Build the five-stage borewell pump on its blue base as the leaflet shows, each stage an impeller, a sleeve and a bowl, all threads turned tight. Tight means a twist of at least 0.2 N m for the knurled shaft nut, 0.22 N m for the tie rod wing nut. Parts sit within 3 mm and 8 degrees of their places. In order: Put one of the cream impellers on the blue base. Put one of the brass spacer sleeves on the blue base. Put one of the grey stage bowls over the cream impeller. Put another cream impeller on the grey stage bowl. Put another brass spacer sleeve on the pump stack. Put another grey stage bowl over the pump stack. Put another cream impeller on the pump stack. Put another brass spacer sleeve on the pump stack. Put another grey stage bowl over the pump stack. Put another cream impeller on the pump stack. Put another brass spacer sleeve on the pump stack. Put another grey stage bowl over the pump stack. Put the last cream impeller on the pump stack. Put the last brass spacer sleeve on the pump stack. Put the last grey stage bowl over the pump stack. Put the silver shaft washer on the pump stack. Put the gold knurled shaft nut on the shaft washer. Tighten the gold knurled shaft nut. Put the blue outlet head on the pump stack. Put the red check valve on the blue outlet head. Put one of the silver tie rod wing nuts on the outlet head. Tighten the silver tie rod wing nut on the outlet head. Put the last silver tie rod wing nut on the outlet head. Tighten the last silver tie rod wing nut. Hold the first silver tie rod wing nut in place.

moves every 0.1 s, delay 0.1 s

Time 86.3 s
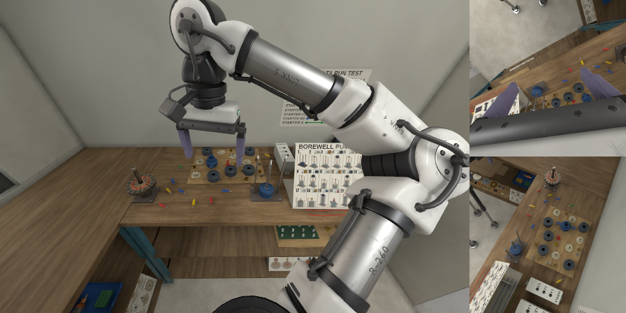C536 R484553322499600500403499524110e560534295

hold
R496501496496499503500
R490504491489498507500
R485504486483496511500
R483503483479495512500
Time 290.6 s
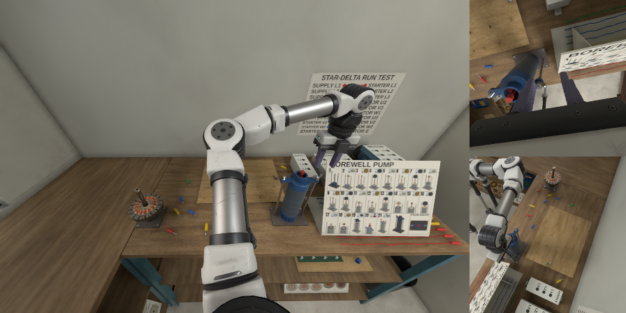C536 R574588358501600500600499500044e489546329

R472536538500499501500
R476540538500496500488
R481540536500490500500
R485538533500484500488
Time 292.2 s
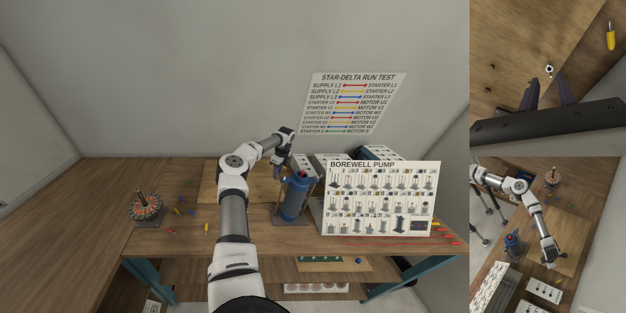C536 R553643404500600499572501569030e494576336

hold
hold
R500500500
R500505501500499500500
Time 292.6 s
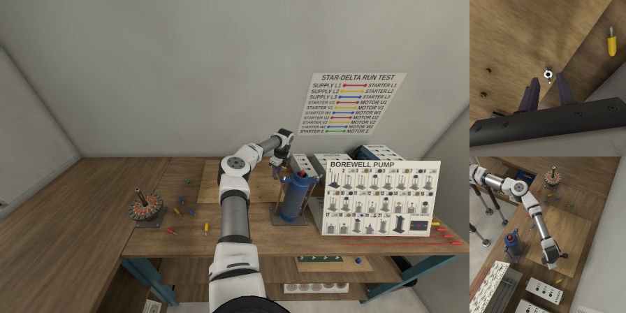C536 R553645405500600500572500570030e494577336

R500512501
R501517500500498500500
R501517500
R500512500
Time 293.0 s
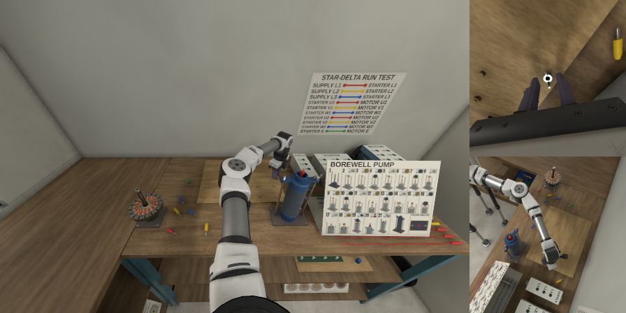C536 R553650405500600500570500571030e495579336

hold
hold
R500500500
R500500500500500500470
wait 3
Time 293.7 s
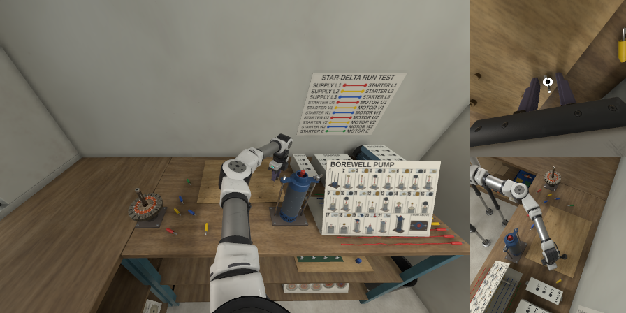C536 R553652405500600500570500571030e495581336

hold
hold
hold
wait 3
R500488499
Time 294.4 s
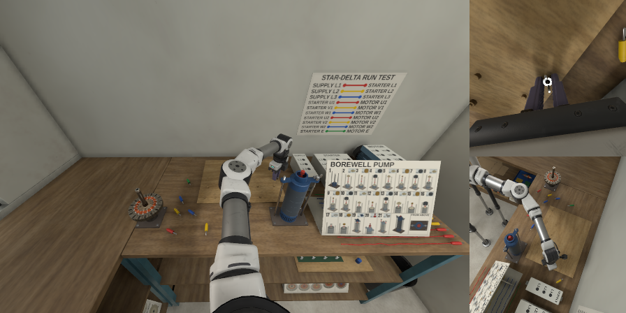C536 R553652405500600500570500571015e495581336

R499474496
R496459487500503500500
R493452478500506500500
R490449471500511500500e466474494
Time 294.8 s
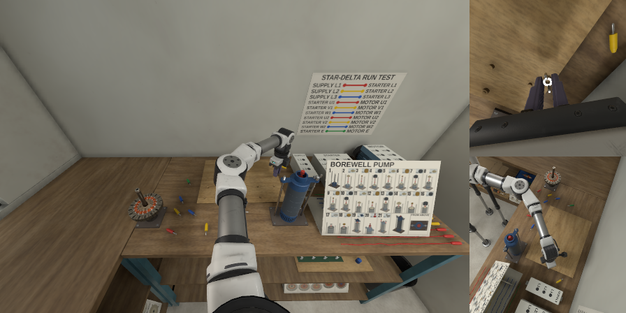C536 R551638401500600501573499568015e488572335

R490451468499516500500e468476492
R490453465499519501500
R490454463499520501500
R491455461499521500500
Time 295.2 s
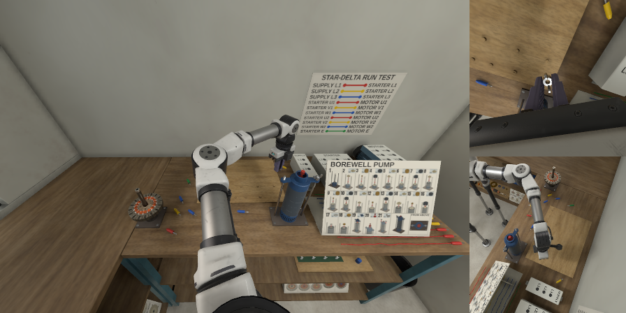C536 R548621389500600501585500552015e478565332

R491456460499521500500
R491458459499521500500
R492459457499520501500
R492461455499520501500
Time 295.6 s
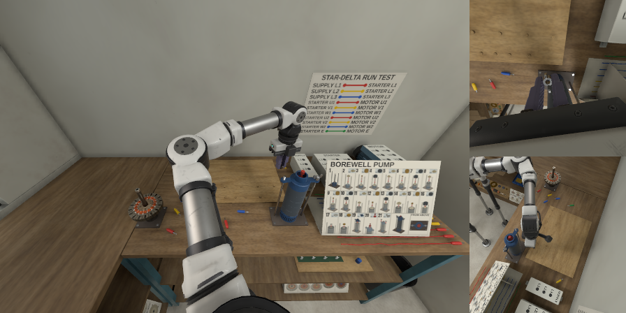C536 R544603373500600501597499526015e467555327

R493463453499519500500
R493469452499515500500
R494478452499510500500
R497493463499505500500
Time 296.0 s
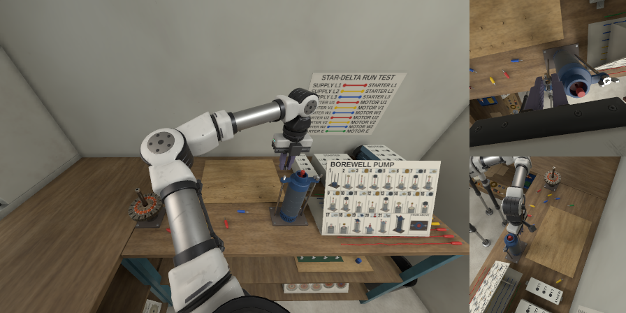C536 R540589353500600501600500502015e457546319

R498506477
R499509490
R500505496
hold
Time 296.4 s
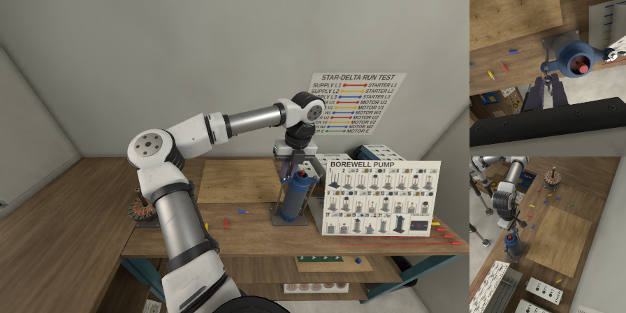C536 R540591346500600500600500501015e455547317

hold
hold
R500501504
R500502506
R500502508
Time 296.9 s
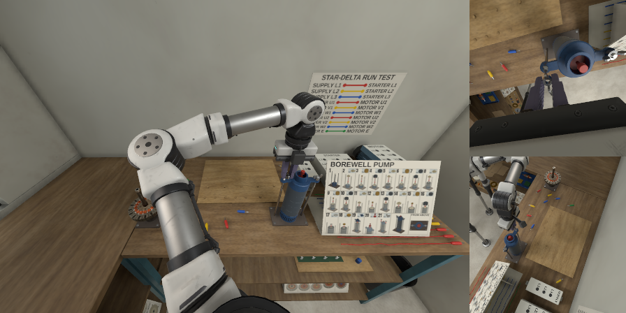C536 R540591347500600500600500501015e455547318

R500502507
R500505505
R500507502
R500509501e499506502
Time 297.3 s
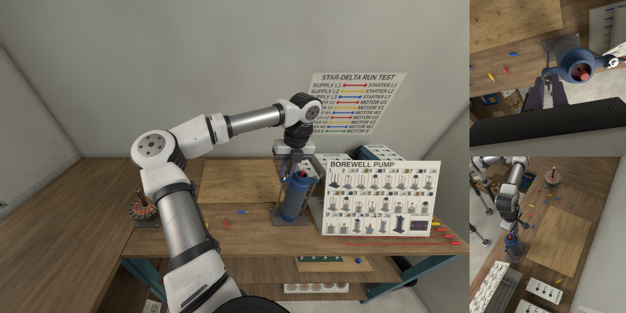C536 R540593349500600500600500501015e456548319

R499510500e500508503
hold
R500503500
hold
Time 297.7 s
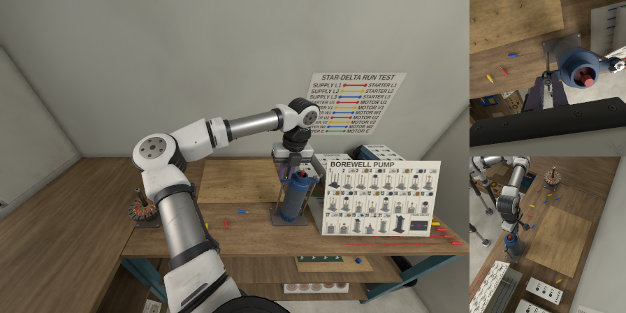C536 R540595350500600500600500501015e455550319

hold
R500500500
hold
hold
hold
R500500500500500500527
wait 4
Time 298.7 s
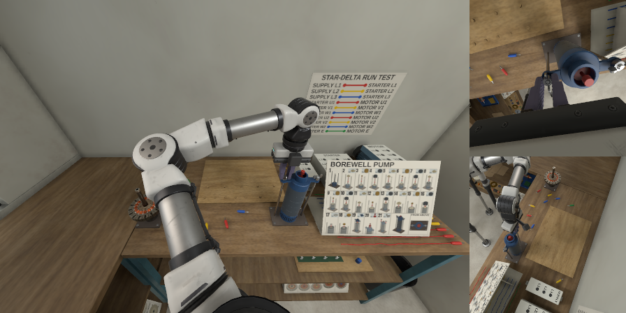C536 R540595350500600500600500501017e455550319

hold
hold
hold
R499499498
R495495492
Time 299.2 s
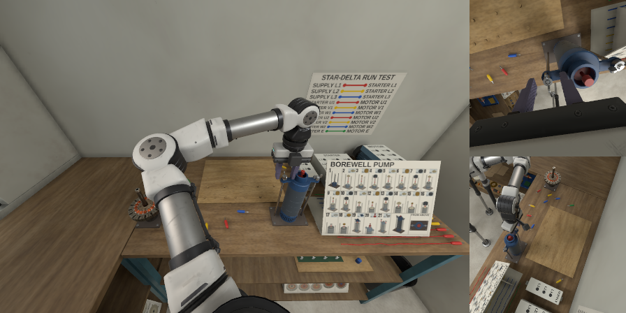C536 R540595350500600500600500501042e455550319

R490492487
R486494485
R483499488
R481501497499500500500
